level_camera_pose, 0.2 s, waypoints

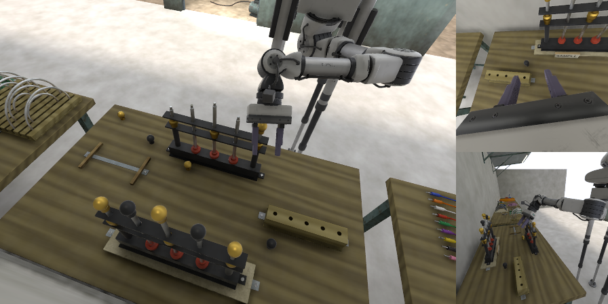R 128 462 378, -1 70 -71, -100 0 1, 51. Base. Camera 1556, 4 78 62, 100 -5 0
R532616344499570429400500501051 B500500500

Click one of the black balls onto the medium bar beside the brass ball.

R533624334510570430401500486051
